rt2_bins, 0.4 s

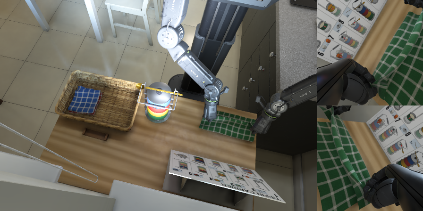R 366 40 64, -21 -9 -97, 90 37 -23, 0, tips 13 38 102, 19 46 104, 5 46 103, -8 36 47, -18 35 43. L 384 271 72, -18 15 -97, -91 35 23, 0, tips 13 -34 102, 19 -46 105, 5 -46 103, -8 -36 47, -18 -35 43. Base. Camera 839 -158 1069, -42 -6 -91, -22 97 4

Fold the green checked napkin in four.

0 128 128 129 128 129 128 255 128 128 128 128 128 128 128 128 128 128 128 128 128 128 128 128 128 129 128 130 128 255 128 128 128 128 128 128 128 128 128 128 128 128 128 128 128 128 128 128
